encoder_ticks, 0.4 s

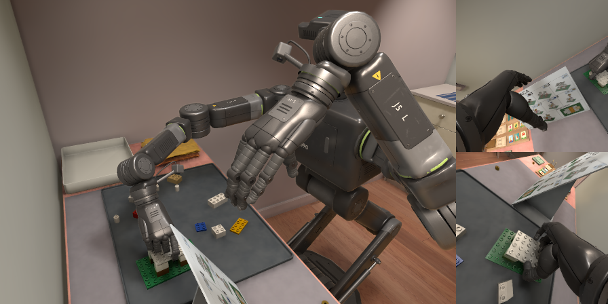R joints 93 12 -89 50 119 -68 -56, 598 0 58, -8 0 -100, 3 100 0, 36, tips 15 12 111, 16 81 112, 7 45 63, -10 43 56, -22 42 51. L joints 111 42 -51 90 71 -111 38, 525 259 397, 0 0 -100, -100 0 0, 96, tips 15 12 123, 21 -106 124, 4 -106 125, -13 -107 122, -28 -104 102. Torso joints 204. Base. Camera 782 545 656, -48 -73 -48, -84 54 2
3102,2189,1040,2616,3401,1272,1405,36,15,12,111,16,81,112,7,45,63,-10,43,56,-22,42,51,3309,2529,1469,3069,2858,783,2478,96,15,12,123,21,-106,124,4,-106,125,-13,-107,122,-28,-104,102,204,0,0,2048

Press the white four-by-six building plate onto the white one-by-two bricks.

3089,2186,1040,2609,3396,1277,1396,21,16,31,107,18,63,107,7,45,63,-10,43,56,-22,42,51,3309,2528,1468,3066,2857,784,2476,96,15,12,123,21,-106,124,4,-106,125,-13,-107,122,-28,-104,102,204,0,0,2048
